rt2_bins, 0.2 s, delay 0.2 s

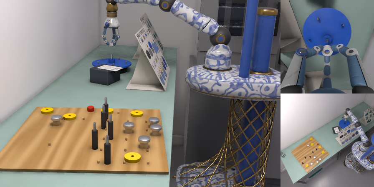R 672 -91 168, 1 1 -100, 81 -59 0, 24, tips 0 -20 146, 18 10 146, -18 10 146. Base. Camera 257 1890 530, 11 -94 -32, -99 -13 2

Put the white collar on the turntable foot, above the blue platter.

0 128 127 113 128 128 128 238 128 128 128 128 128 128 128 128 128 128 128 128
